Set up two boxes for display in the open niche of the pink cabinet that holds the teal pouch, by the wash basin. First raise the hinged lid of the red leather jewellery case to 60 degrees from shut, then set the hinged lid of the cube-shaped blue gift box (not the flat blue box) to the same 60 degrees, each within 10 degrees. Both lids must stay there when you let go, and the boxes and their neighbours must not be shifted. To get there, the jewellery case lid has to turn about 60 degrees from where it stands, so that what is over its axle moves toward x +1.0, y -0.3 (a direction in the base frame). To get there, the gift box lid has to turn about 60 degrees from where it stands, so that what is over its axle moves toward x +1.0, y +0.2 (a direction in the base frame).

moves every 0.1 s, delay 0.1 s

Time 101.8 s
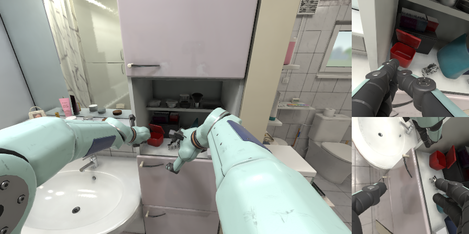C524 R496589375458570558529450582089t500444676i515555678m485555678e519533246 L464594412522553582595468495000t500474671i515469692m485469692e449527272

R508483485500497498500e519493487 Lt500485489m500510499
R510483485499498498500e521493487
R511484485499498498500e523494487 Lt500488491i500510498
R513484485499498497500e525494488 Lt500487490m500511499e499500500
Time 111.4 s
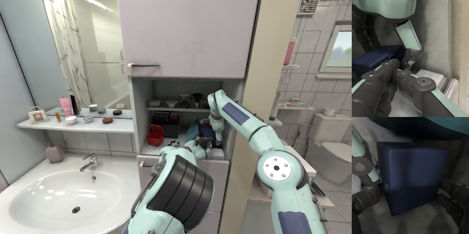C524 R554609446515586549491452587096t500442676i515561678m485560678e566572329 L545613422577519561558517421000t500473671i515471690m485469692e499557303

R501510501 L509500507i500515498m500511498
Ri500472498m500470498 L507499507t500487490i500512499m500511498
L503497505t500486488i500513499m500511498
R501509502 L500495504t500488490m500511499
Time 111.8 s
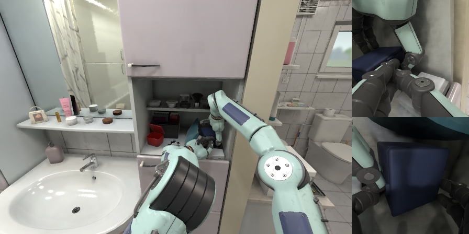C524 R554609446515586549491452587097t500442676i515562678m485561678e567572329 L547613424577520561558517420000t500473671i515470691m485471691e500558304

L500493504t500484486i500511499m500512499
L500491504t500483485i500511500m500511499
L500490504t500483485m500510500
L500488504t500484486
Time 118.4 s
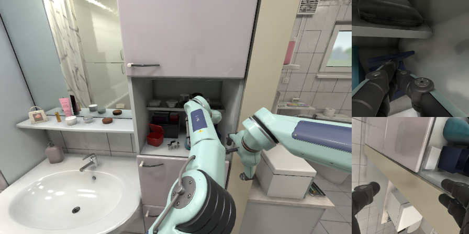C524 R558596375512579561489440580112t500432676i515567678m485566678e587531253 L550587436547553570588468465000t500474672i515468692m485470691e509563299

L493499482t500486489i500509499
L489499474
L484498467i500510498m500511499
L479497462t500486488i500511498m500512499
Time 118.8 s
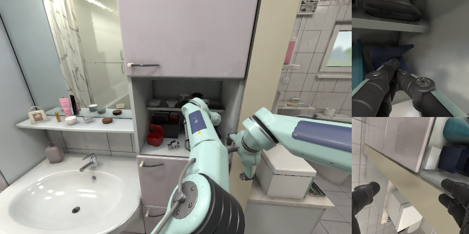C524 R558596375511579560489440580112t500432676i515567678m485566678e587531253 L546586428548553570588468464000t500474672i515469692m485469692e508557288

L476497458i500513498m500510499
L474497457t500486488m500510499
R500499500501500500500 L473497457t500484486i500512499m500509499
L473498457t500488491m500510499
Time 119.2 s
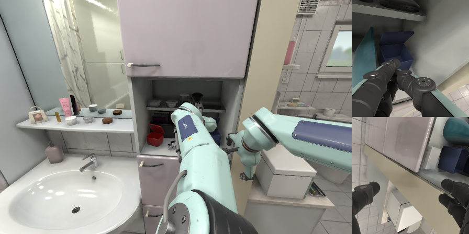C524 R558596375511579561489440580112t500432676i515567678m485566678e587531253 L536585410548552571588468464000t500474671i515470691m485469692e503547270

L472498458t500486489
L473498461t500488491i500513499
L477499467t500487489m500510498
L483499475t500486488i500512499
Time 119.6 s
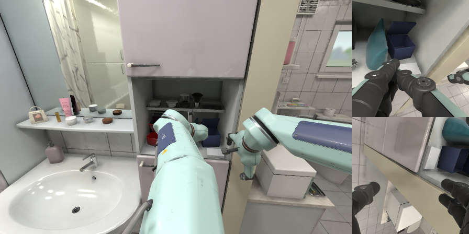C524 R558596375511578561489440579112t500432676i515567678m485566678e587531252 L525584393548552571588468464000t500474672i515470692m485469692e495540254

L489499484t500483486i500510499m500511499
L493499491t500486489i500509499
Lt500483487
Lt500485489i500510499
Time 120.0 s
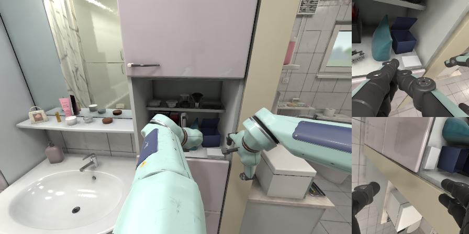C524 R558596375511578561489440579112t500432676i515567678m485566678e587531252 L521584386548553570588468465000t500474671i515469692m485469692e492539249

Lt500487490i500511498m500510499
Lt500486490m500510499
Lt500488491i500512498
Lt500484487i500512498
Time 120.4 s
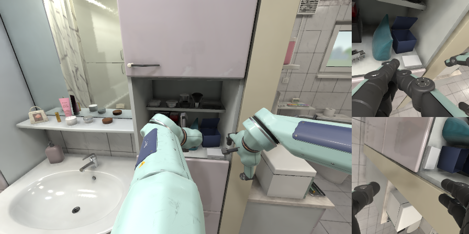C524 R558596375511578561489440579112t500432676i515567678m485566678e587531252 L521584386547553570588468465000t500473672i515470691m485468692e492539249

Lt500489492i500512499m500511498
hold
Lt500488490m500512498
Lt500489491i500513499
Lm500512499
Lt500488489
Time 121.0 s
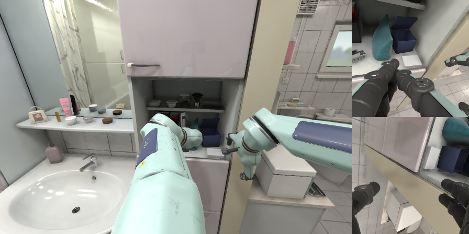C524 R558596375511578561489440579112t500432676i515567678m485566678e587531252 L521584386547553570588468465000t500473671i515469692m485470691e492539249

Lt500489490i500511499
Lt500486487i500510499m500511499
Lt500483485
Lt500486488
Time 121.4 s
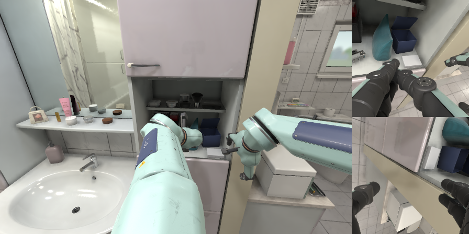C524 R558596375511578561489440579112t500432676i515567678m485566678e587531252 L521584386547553570588468465000t500474671i515470692m485470691e492539249

Lt500487490
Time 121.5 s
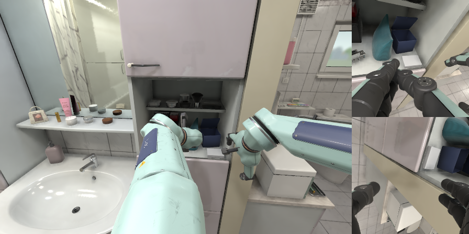C524 R558596375511578561489440579112t500432676i515567678m485566678e587531252 L521584386547553570588468465000t500474671i515469692m485470691e492539249

Lt500485489i500510499m500511499
Lt500487490
Lt500485488i500510498m500510499
Lm500509499
Lt500488490i500511498
Lt500487489i500512499
Lt500486489m500510499
Lt500488491
Lt500486489i500512499m500510498
Lt500488491i500511499m500510499
Lt500486489i500511499m500511499
Li500510499
Lt500488491
Lt500486489i500509499m500511499
Lt500488490m500509499
Lt500485488i500510499
Lt500483486i500511499
Lt500486488m500510499
Lt500488490i500510499
Lt500486489i500510499
Lt500488491
Lt500485489i500510498
Lt500482486m500511499
Lt500487490i500511498m500510499
Lt500486489i500512498m500510499
Lt500486489i500512499m500510499
Lt500488491i500512499
Lm500510498
Lt500486490i500513499
Lt500488491m500511498
Li500513499m500511498
Lt500489491i500511499m500512499
Lt500488490i500510499m500512499
Lt500489492i500510499
Lm500511499
Lt500486489i500511498
Lt500484487
Lt500487489i500512498m500512499
Lt500487488i500513499
Lt500485486
Lt500488490m500511499
Lt500486489i500512499m500510499
Lt500487490i500511499
Lt500485488i500510499
Lt500488491i500509499
Lt500486490
Lt500485489i500510499
Lt500483486
Lt500488490i500511499
Lt500485486
Lt500484486i500511498
Lt500486489i500510498
Lt500488491i500511497
Lt500485489i500512498
Li500513498m500510498
Lt500488491i500511499
Lt500487490i500514498m500512498
Lt500490492i500514499m500512498
Lt500488490m500512498
Lt500488489i500513499
Lt500490491i500513499m500511499
Lt500489489m500513499
Lt500486488i500512499
Lt500488490i500510499m500510500
Lt500482486i500508499
Lt500484488m500509499
Lt500487491i500509499m500509499
Lt500484488i500510499m500511499
Lt500484488i500510499m500512498
Lt500486491m500512498
Lt500485490m500512497
Lt500483488i500509499
Lt500487490m500510498
Lt500485487m500512498
Lm500514498
Lt500487490
Lm500514499
Lt500488492
Lt500487490i500511498m500513499
Lt500487490m500512499
Lt500486489i500512499
Lt500485487i500513499m500512499
Lt500487488m500514498
Lt500485486i500512499m500511499
Lm500511499
Lt500488490m500512499
Lt500486489i500510499m500511499
Lt500488490m500510499
Lt500486489m500509499
Lt500485488
Lt500483485i500510499m500510499
Lt500487490
Lt500485488i500510498
Lt500483486
Lt500487490i500511498
Lt500485488i500512498m500510498
hold
Lt500488491i500512499m500511497
Lt500487490i500513499m500512498
Lt500487489i500513499m500513498
Lt500484485i500513499m500511499
Lt500488490i500513499m500514498
Lt500486489i500512499m500511499
Lt500488491i500510499m500513499
Lt500486489i500508499m500512499
Lt500485489i500508498m500511500
Lt500482486i500510498
Lt500488490i500513497m500511499
Lt500484486
Lt500489491i500513498m500514498
Lt500489492i500514498
Li500511500m500513498
Lt500484486i500514499
Lt500487489i500512499
Lt500486488i500512499m500512499
Lt500489490
Lt500486488
Lt500488490i500509499m500511499
Lt500485488m500511499
Lt500487490m500509499
Lt500485488i500510499m500509499
Lt500482486m500508499
Lt500486489m500509499
Lt500485488m500510499
Lt500488490i500510499m500511499
Lt500485488
Lt500485489i500510498m500510498
Lt500487491
Lt500486489i500511498m500511498
Lt500486489i500512498m500512498
Lt500485487i500513499
Lt500488489m500513499
Lt500490490m500513499
hold
Lt500488490i500512499m500512499
Lt500485487m500511499
Li500510499
done
